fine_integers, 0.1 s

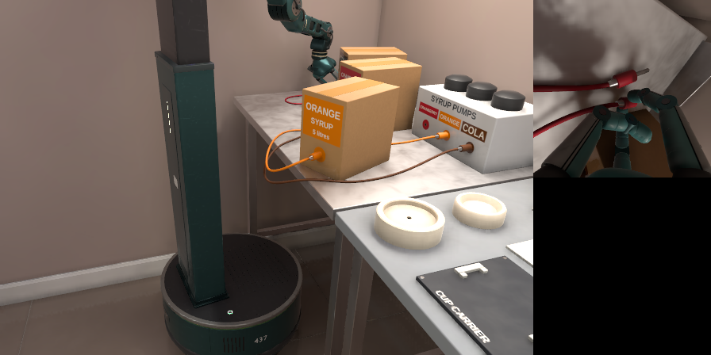R 540 169 842, 56 -25 -79, 72 -33 62, 25, tips 0 29 106, 16 9 151, -12 7 149. Base. Camera -418 -1195 1290, 38 81 -45, 91 -42 0
53953,16885,84178,21392,13750,4758,2455,0,2933,10646,1559,900,15144,-1247,720,14910,0,0,0

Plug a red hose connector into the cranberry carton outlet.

53392,17572,87160,20978,14248,4985,990,0,3023,10636,-490,-228,13833,552,-322,13713,2,0,3
